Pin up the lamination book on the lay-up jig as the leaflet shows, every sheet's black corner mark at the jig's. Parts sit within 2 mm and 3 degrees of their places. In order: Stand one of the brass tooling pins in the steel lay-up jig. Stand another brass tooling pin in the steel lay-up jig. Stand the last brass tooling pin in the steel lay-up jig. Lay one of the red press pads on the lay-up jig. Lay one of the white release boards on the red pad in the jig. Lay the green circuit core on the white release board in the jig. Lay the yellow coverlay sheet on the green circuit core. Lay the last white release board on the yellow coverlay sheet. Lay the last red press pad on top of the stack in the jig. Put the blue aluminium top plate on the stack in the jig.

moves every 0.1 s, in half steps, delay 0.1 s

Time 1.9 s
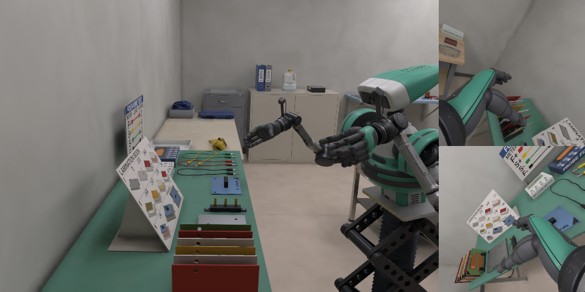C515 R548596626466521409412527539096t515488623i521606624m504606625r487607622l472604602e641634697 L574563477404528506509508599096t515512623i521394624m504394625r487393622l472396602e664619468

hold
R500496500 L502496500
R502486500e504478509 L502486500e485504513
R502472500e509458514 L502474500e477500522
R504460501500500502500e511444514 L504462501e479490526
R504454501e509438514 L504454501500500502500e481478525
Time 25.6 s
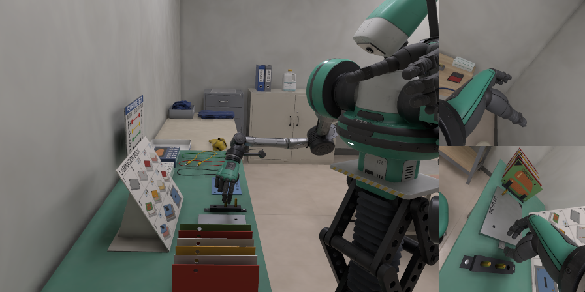C515 R516640571486599497478494403027t515526624i523568625m506568625r490540566l479539560e607593606 L555512371407528477479508597096t515512623i521394624m504394625r487393622l472396602e620583412

R492504558
R492502546
R496502527
R499502510
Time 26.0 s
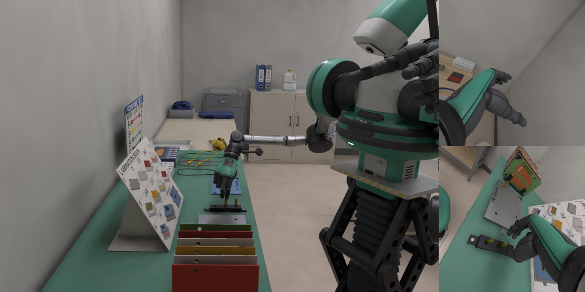C515 R515641582486599497478494403027t515526624i523568625m506568625r490540566l479539560e606591608 L555512371407528477479508597096t515512623i521394624m504394625r487393622l472396602e620583412

hold
hold
R498508500t500501500i500498500m500499500
R498518500t500505500i500495500m500496500
R498528500i500495500m500496500
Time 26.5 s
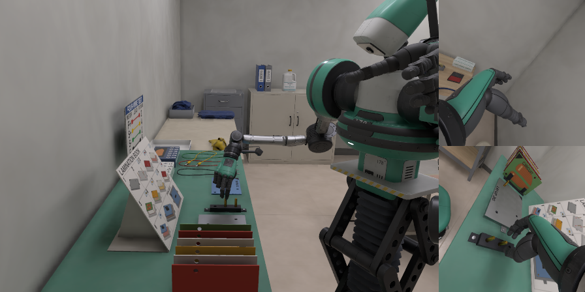C515 R515642583486599498478494403027t515526624i523568625m506567625r490540566l479539560e606591608 L555512371407528477478508597096t515512623i521394624m504394625r487393622l472396602e620583412

R500532500t500504500i500495500m500496500
R500524500t500504500i500495500m500496500
R500514500t500504500i500495500m500496500
Rt500504500i500494500m500495500
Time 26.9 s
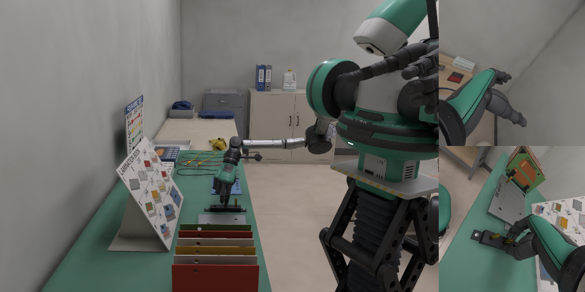C515 R514648583486599498478494403015t515531624i524561626m506562625r490540566l479539560e605592607 L555512371407528477478508597096t515512623i521394624m504394625r487393622l472396602e620583412

Rt500504500i500494500m500495500
Rt500504500i500494500m500495500
R500498500t500504500m500495500
R500496500t500499500i500499499m500495500
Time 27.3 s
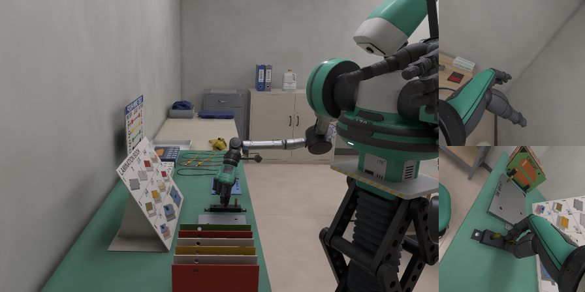C515 R514648583486599498478494403005t515536625i524555626m506556625r490540566l479539560e605592607 L555512371407528477478508597096t515512623i521394624m504394625r487393622l472396602e620583412

R500490500t500503499i499497499m500499500
R500476500t501508497i499495498m500499498r500500499l500500498
R500464498t501508498i499496499m500500499r500500497l501500497
R497456490
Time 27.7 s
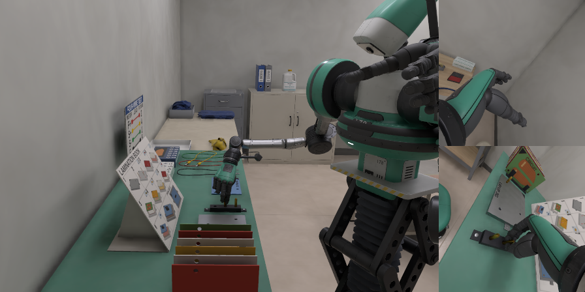C515 R514645583486599498478495403002t515536624i524553626m506554625r490540565l478539559e605591608 L555512371407528477478508597096t515512623i521394624m504394625r487393622l472396602e620583412

R491456477t501505499m500498499r500500497l501501497
R479468450r500500497
R467484424
R459498409t500506498r500501498l500501498
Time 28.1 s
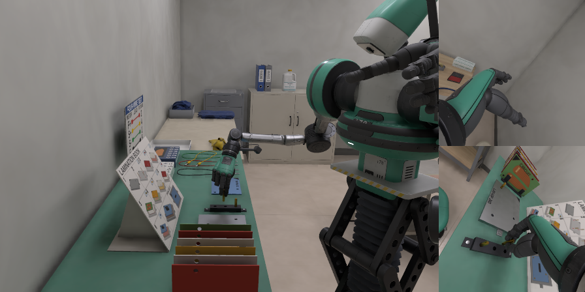C515 R512638578486599498478495403002t515537624i524553626m507555625r490540562l479540556e603591608 L556512371407528477478508597096t515512623i521394624m504394625r487393622l472396602e620583412

R456504403i499496499
R458508405t501507498m499497499r500501498
R461510411i499495498l500500499
R470510428r500501498e463520467
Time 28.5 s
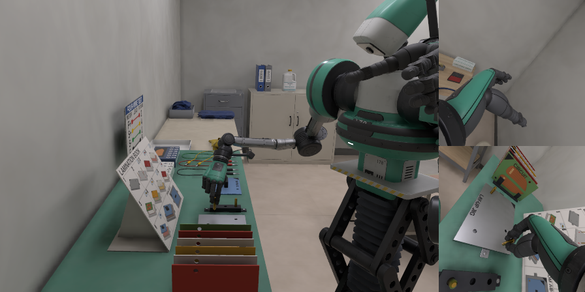C515 R503639556486599498478495403002t515537624i524553626m506554625r490541559l479541554e590595603 L555512371407528477478508597096t515512623i521394624m504394625r487393622l472396602e620583412

R478510447l500500499
R490506469
R494502489
R500500498
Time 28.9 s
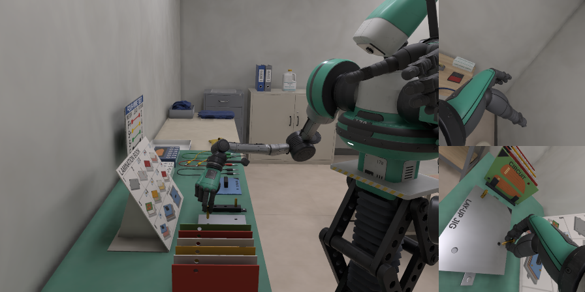C515 R499641546486599498478495403001t515537624i524552625m506554625r490542558l478541553e586597599 L555512371407528477478508597096t515512623i521394624m504394625r487393622l472396602e620583412

hold
hold
hold
R500500500
R500504500
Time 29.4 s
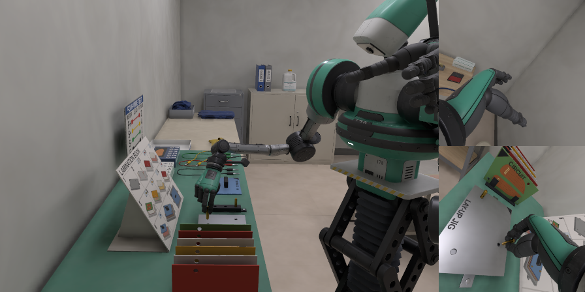C515 R499641546486599498478494403001t515537624i524552625m506554625r490542558l478541552e586597599 L555512371407528477478508597096t515512623i521394624m504394625r487393622l472396602e620583412

R502508500498500500500
R502510500
R502512502
R500512502
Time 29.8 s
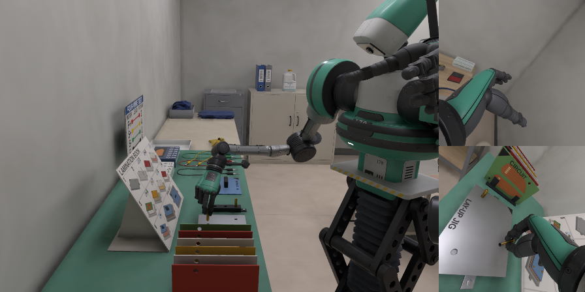C515 R499643546485599497478494403001t515537624i524552625m506554625r490542558l478541552e587598599 L555512371407528477478508597096t515512623i521394624m504394625r487393622l472396602e620583412

R500512500
R500510500
R500510500
R502512500
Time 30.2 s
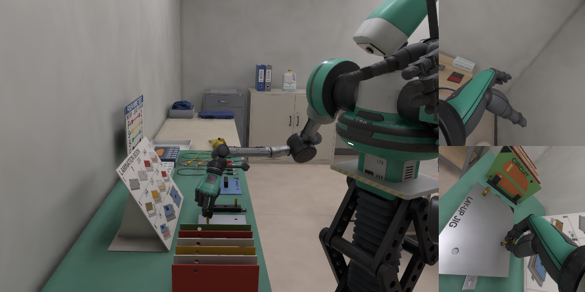C515 R499645546485599497478494403001t515537624i524552625m506554625r490542558l478541552e587598598 L555512371407528477478508597096t515512623i521394624m504394625r487393622l472396602e620583412

R500512500
R500512500
R500508500
R500504500i499497499m500496498
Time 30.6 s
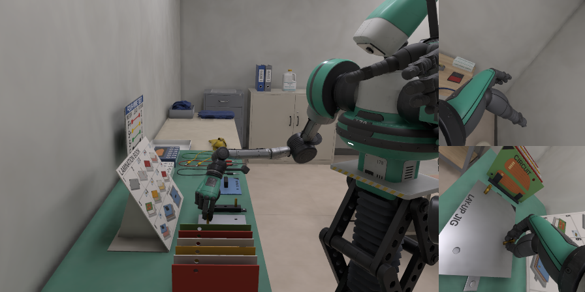C515 R499648546485599497478494403001t515537624i524552625m506554625r490542558l478541552e587598598 L555512371407528477478508597096t515512623i521394624m504394625r487393622l472396602e620583412

hold
hold
Rt500506498i499497499m500497498
Rt500502499i500499499m500499499
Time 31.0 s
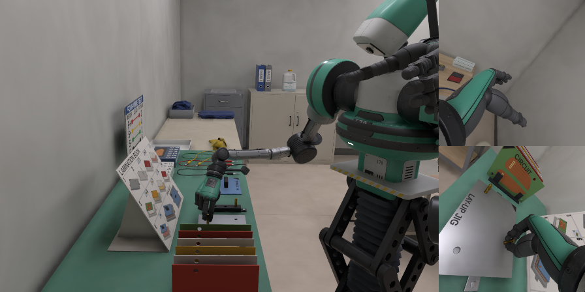C515 R499648546485599497478494403001t515537624i524552626m506554625r490542558l478541552e587598598 L555512371407528477478508597096t515512623i521394624m504394625r487393622l472396602e620583412

Rt500499500i500501500m500501500
Rt500499500m500501500
Rt500498500i500502500m500502500
Rt500498500i500502500m500502500
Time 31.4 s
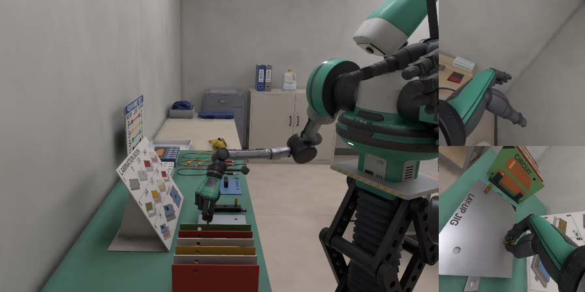C515 R499648546485599497478494403004t515536624i524554626m506556625r490542558l478541552e587598598 L555512371407528477478508597096t515512623i521394624m504394625r487393622l472396602e620583412

Rt500496500i500505500m500505500
Rt500491500i500512500m500510500r500500503l500500502
Ri500512500m500509500r500499504l500499503
Rm500506500r500499503
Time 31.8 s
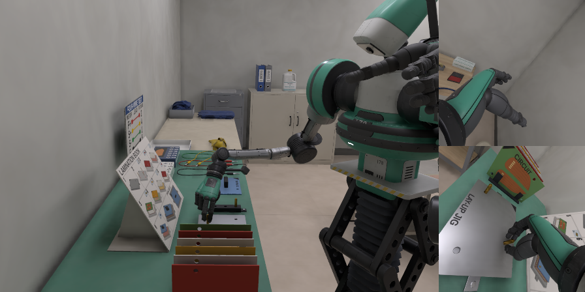C515 R499648546485599497478494403022t515528624i524564625m506565625r490542560l478540554e587598598 L555512371407528477478508597096t515512623i521394624m504394625r487393622l472396602e620583412

Rr500500502
Rr500500502l500500502
hold
Rr500500502
Rr500500502l501500502
R500490500
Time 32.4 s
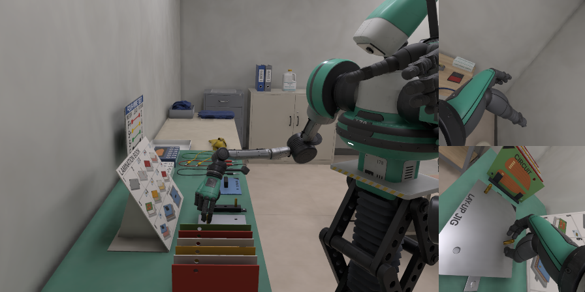C515 R499648546485599497478494403027t515526624i524568625m506567625r490541564l478540557e587598598 L555512371407528477478508597096t515512623i521394624m504394625r487393622l472396602e620583412

R502480500r500500502
R505464503r500499501l500499501
R508454511r500499501
R518456528
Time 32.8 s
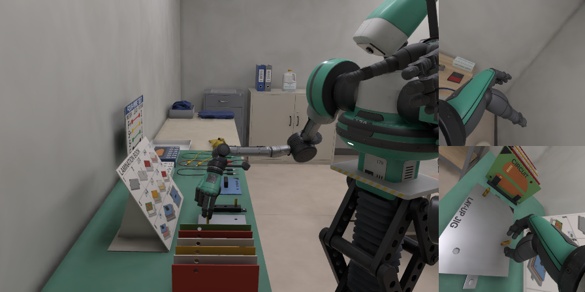C515 R500641547485599497478494403027t515526624i524568625m506567625r490540566l479539559e587597600 L555512371407528477478508597096t515512623i521394624m504394625r487393622l472396602e620583412

R531468546
R538484555
R540498557
R540506557500500500500
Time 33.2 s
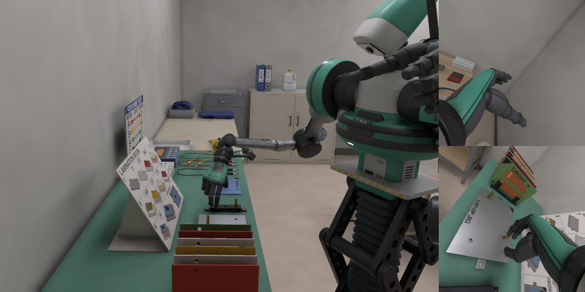C515 R506637556485599497478493403027t515526624i524568625m506567625r490540566l478539559e593595604 L555512371407528477479508597096t515512623i521394624m504394625r487393622l472396602e620583412

R541508559
R540508557
R540510557
R540510557502500500500
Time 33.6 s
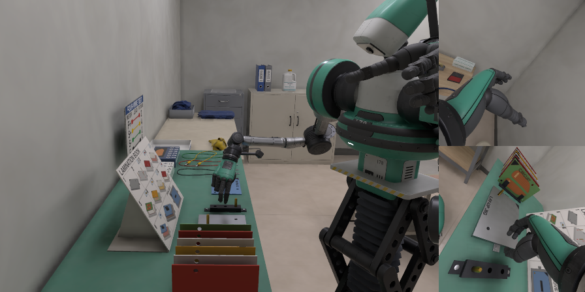C515 R514639568485599497478493403027t515526624i524568625m506567625r490540566l478539559e604592607 L555512371407528477479508597096t515512623i521394624m504394625r487393622l472396602e620583412

R540508557
R536508554
R533506550
R523504533
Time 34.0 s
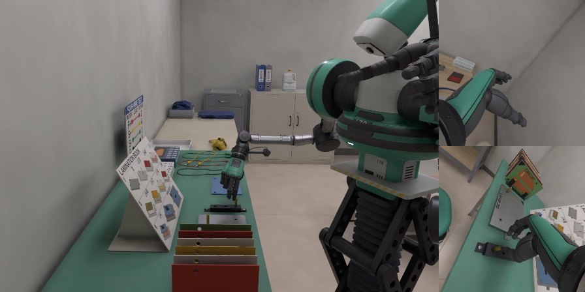C515 R522641580485599497477494403027t515526624i524568625m506567625r490540566l478539559e613589608 L555512371407528477479508597096t515512623i521394624m504394625r487393622l472396602e620583412

R512504516
R503502504
hold
hold
R500508500t500504500i500495500m500496500
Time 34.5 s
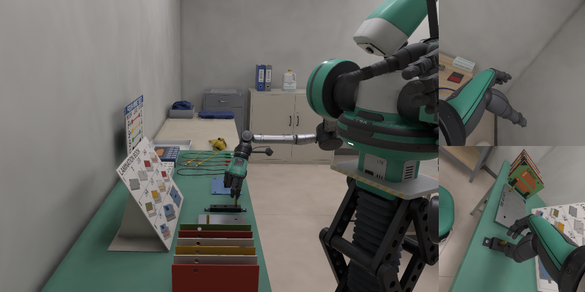C515 R524641583485599497477494403027t515526624i524568625m506567625r490540566l478539559e616588608 L555512371407528477478508597096t515512623i521394624m504394625r487393622l472396602e620583412

R500520500t500505500
R500528500i500494500m500496500
R500530498502500500500t500504500i500494500m500496500
R500524500t500504500i500494500m500496500
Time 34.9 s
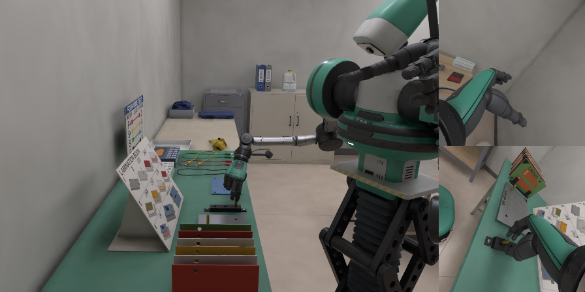C515 R524644583485599497477494403018t515530624i524563626m506563625r490540566l478539559e616589608 L555512371407528477478508597096t515512623i521394624m504394625r487393622l472396602e620583412

R500514500t500504500i500494500m500496500
Rt500504500i499494499m500496500
Rt500504500i499494499m500496500
Rt500504500i500495500m500496500
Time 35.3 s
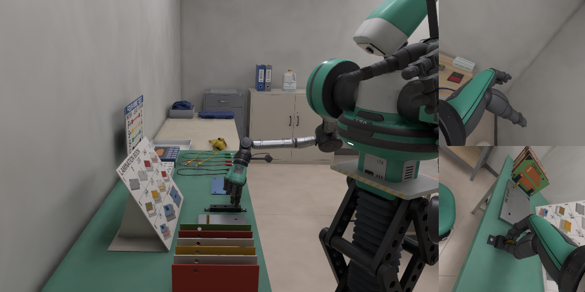C515 R524648583485599498477495403007t515535624i524555626m506558625r490540566l478539559e615590607 L555512371407528477478508597096t515512623i521394624m504394625r487393622l472396602e620583412

Rt500499500i500501500m500496500
R500498500i500501500m500495500
R500492500t501505499i499497499m500499499
R500480500t501510498i499494499r500500497l501501498
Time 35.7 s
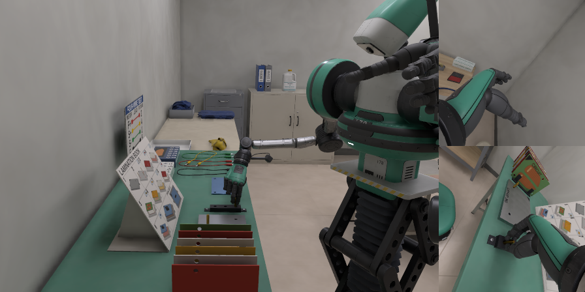C515 R524648583485599498477495403005t515534625i524554626m506554626r490540566l478539559e615590607 L555512371407528477478508597096t515512623i521394624m504394625r487393622l472396602e620583412

R500468500t501507498i499496499m500502499
R501458492m500499499r500500497l501500497
R499456480i499496499m500497499r500500497l500500498
R498466454l500500498
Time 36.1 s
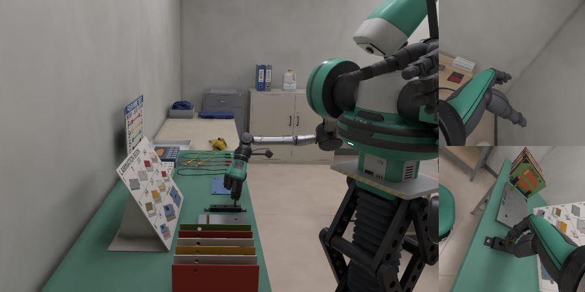C515 R524641582485599498477495403002t515538624i524553626m506555625r490540563l479539557e616588609 L555512371407528477478508597096t515512623i521394624m504394625r487393622l472396602e620583412

R498484428r499501498l500501498
R497500409t500505499
R497510408e487524478
R497514424t501507498i499496498r500501499l500500499e489522477
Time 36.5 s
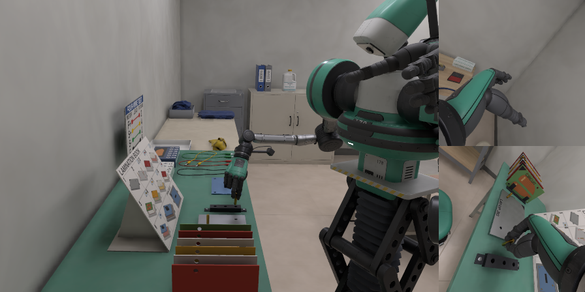C515 R524638567485599499477495403001t515537624i524552626m506555625r490541560l479540555e614591606 L555512371407528477478508597096t515512623i521394624m504394625r487393622l472396602e620583412

R498512444t501508498m500497499r500501498
R500506470i499496498l500500498
R500504488r500501498l500501499
R500500498m500496498
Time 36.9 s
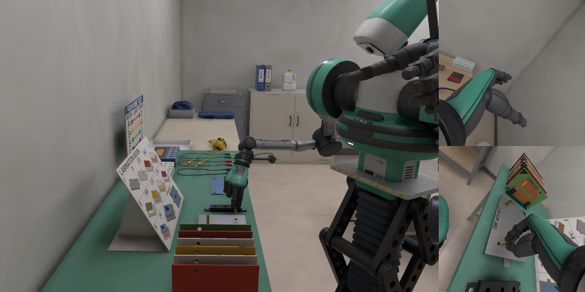C515 R524641557485599498477495403000t515538624i524551625m506555625r490542558l478540553e613593604 L555512371407528477478508597096t515512623i521394624m504394625r487393622l472396602e620583412

hold
hold
R500502500498500500500t501504499i499497499m500497499
R500506500498500498500r500500501l501499501
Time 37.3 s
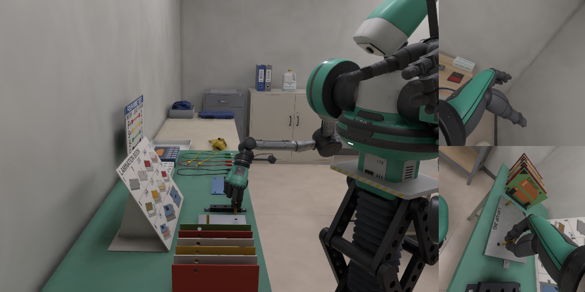C515 R524641557485599498477495403000t515538624i524551625m506555625r490542558l478541553e613593604 L555512371407528477478508597096t515512623i521394624m504394625r487393622l472396602e620583412

R500510500498500498500
R502512500498500498500r500499501
R502512500
R500512500498500500500
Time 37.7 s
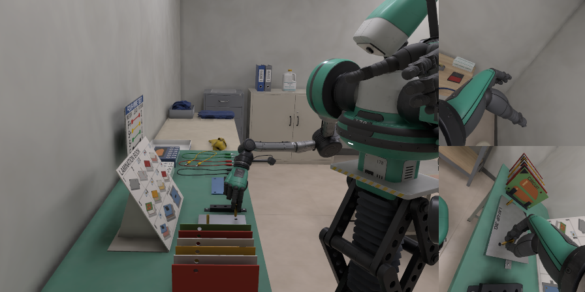C515 R524643556486599496477493403001t515538624i524551625m506555625r490542559l479540554e613594603 L555512371407528477478508597096t515512623i521394624m504394625r487393622l472396602e620583412

R500512500
R502512500
R500510500
R500510500
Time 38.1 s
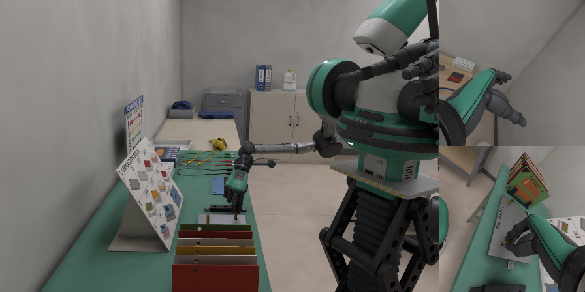C515 R524646556486599496477493403001t515538624i524551625m506555625r490541559l479540554e613594603 L555512371407528477478508597096t515512623i521394624m504394625r487393622l472396602e620583412

R500510500
R500510500
R500506500
hold
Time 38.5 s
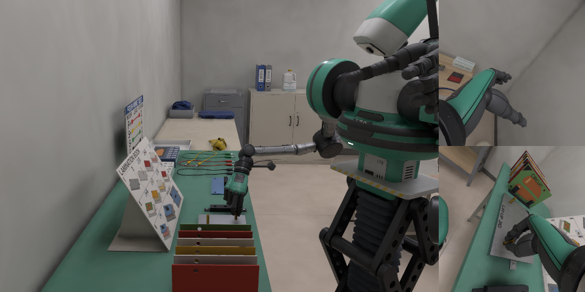C515 R524647556486599496477493403001t515538624i524551625m506555625r490541559l479540554e613594602 L555512371407528477478508597096t515512623i521394624m504394625r487393622l472396602e620583412

hold
Rt501504499i499498499m500498499
Rt500501500i500499500m500499500
Rt500499500i500501500m500501500
Rt500499500i500501500m500502500
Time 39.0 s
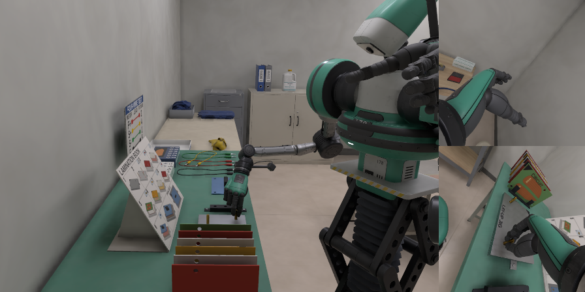C515 R524648556486599496477493403002t515537625i524552626m506555626r490541559l479540554e613594602 L555512371407528477478508597096t515512623i521394624m504394625r487393622l472396602e620583412

Rt500498500i500502500m500502500
Rt500497500i500503500m500503500
Rt500494500i501511501m500506500r500500501l500500501
Rt500490500i500515500m500511500r500500503l500500503
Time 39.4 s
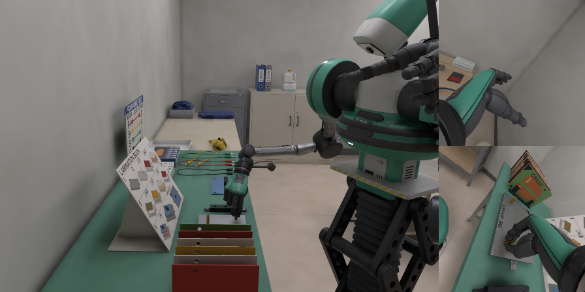C515 R524648556486599496477493403010t514533625i525557626m506560625r490541559l479540554e613594602 L555512371407528477478508597096t515512623i521394624m504394625r487393622l472396602e620583412

Rt501493500i499511500m500508500r500500504
Rl500500503
Rr500500502
Rr500500502l500500502
hold
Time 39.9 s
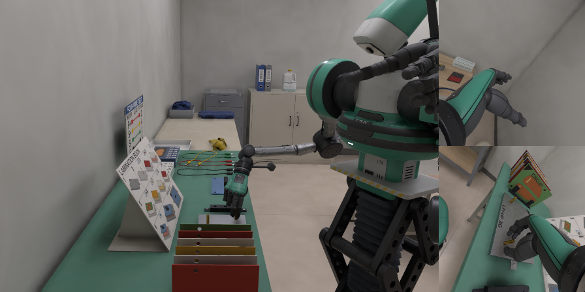C515 R524648556486599496477493403027t515526625i524567626m506567626r490541565l478540559e613594602 L555512371407528477478508597096t515512623i521394624m504394625r487393622l472396602e620583412

hold
Rr500499501l501499501
hold
R500498500r500499501
R500492500
R500482500
R500468498
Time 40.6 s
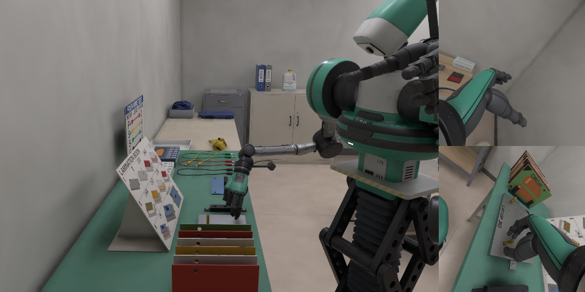C515 R524647556486599496477493403027t515526625i524567626m506567626r490540566l479539560e613594602 L555512371407528477478508597096t515512623i521394624m504394625r487393622l472396602e620583412

R497456492
R494450475500500498500
R490450457
R489452451499498496500
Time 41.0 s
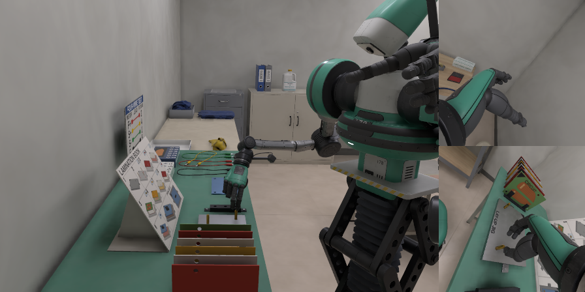C515 R523636552487599496477493403027t515526625i524568626m506567626r490540566l479539560e610594604 L556512371407528477478508597096t515512623i521394624m504394625r487393622l472396602e620583412

R490456457499496494500
R494472473
R496486488500498498500
hold
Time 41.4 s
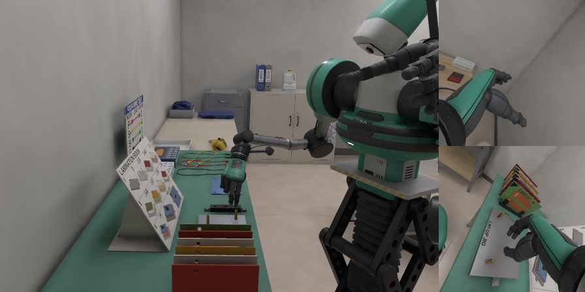C515 R521630545490599495479493402027t515526625i524568626m506567626r490540566l479539560e604594604 L555512371407528477478508597096t515512623i521394624m504394625r487393622l472396602e620583412

hold
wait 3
Rt500495500i500507501m500503500r500500502
Rt499483502i500519502m500513502r500499515l501498506
Rt500471501i498527501m499525502r498510540l500501528
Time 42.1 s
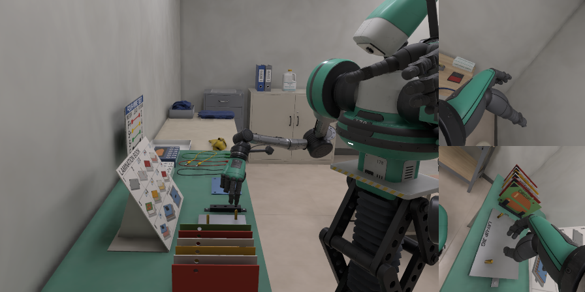C515 R521630545490599495479493402029t515525625i524569626m506568625r490540566l479539560e604594604 L555512371407528477478508597096t515512623i521394624m504394625r487393622l472396602e620583412

Rt500469498i497526498m498528501r497545552l496526546
Rt501479496i498519496m498522499r496559537l492561535
Rt500490497m499515497r499551513l492560513
Rr501526500l498533497
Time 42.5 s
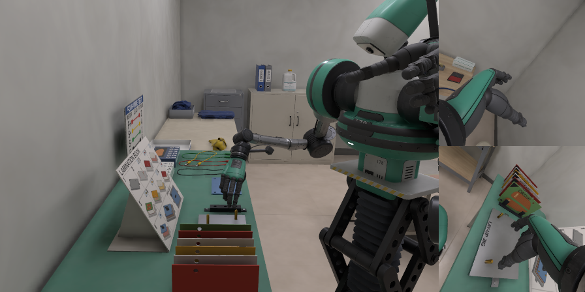C515 R521630545490599495479493402096t515490624i521603625m504601627r487588623l473581609e604594604 L555512371407528477478508597096t515512623i521394624m504394625r487393622l472396602e620583412

Rr501512498l500511496
Rl500505497
Rl499505498
hold
